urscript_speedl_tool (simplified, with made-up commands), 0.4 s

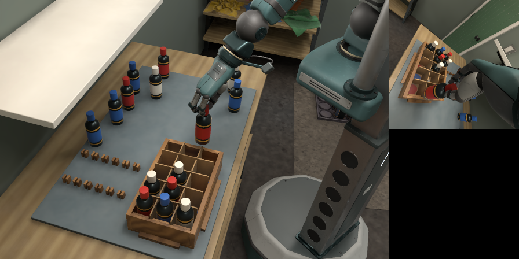R 53 641 759, -14 98 16, -71 1 -70, 16, tips 14 30 125, 21 62 126, 4 62 125. Base. Camera 1690, 3 69 73, 100 -4 0

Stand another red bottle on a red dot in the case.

speedl(in_tool([0.138, 0.174, -0.014, -0.06, 0.00, -0.29]), a=5)
rq_move(250)
set_thumb([0.000, 0.000, 0.000])
set_index([0.000, 0.000, 0.000])
set_middle([0.000, 0.000, 0.000])
set_base([0.000, 0.000, 0.000])
